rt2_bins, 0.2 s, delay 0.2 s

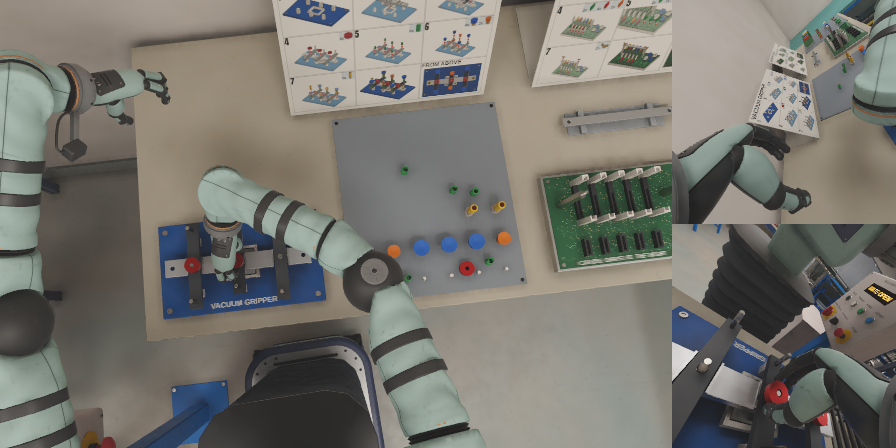R 434 57 62, 0 0 -100, -91 41 0, 26, tips 13 20 105, 20 58 106, 5 58 105. L 662 123 296, 0 0 -100, -49 87 0, 50, tips 13 -8 105, 20 -71 106, 5 -71 106. Base. Camera 308 -125 1042, 17 -2 -99, -15 -99 0

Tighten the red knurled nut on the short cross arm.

0 129 127 128 128 128 43 234 128 130 127 128 127 128 128 128 128 128 128 128 128 128 128 97 128 128 128 128 128 128 128 128 128 128 128 128
